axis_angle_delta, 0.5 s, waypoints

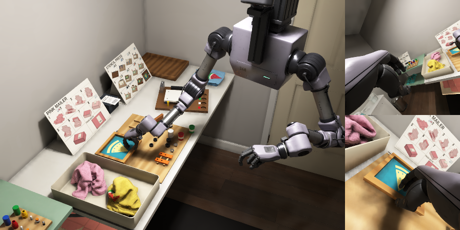R 375 -549 61, 1 0 -100, 27 -96 0, 29, tips 15 25 124, 22 69 126, 5 69 125, -11 40 66, -27 38 60. L 434 181 411, 35 -41 -84, -54 65 -54, 40, tips 15 -19 124, 23 -74 126, 5 -74 125, -11 -40 66, -27 -38 59. Base. Camera 1486 615 1450, -64 -50 -59, -62 78 1

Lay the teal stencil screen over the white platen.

right position: -0.1 -0.1 -2.5; rotation: -0.41 0.56 -0.71 0.7; gripper: 2.9; thumb: 0.0 0.0 0.0; index: 0.0 0.0 0.0; ring: 0.0 0.0 0.0; little: 0.0 0.0 0.0
left gripper: 4.0; thumb: 0.0 -0.1 0.0; index: 0.0 0.1 0.0; middle: 0.0 0.0 0.0; ring: 0.0 0.0 0.0; little: 0.0 0.0 0.0
base: 0.0 0.0 0.0
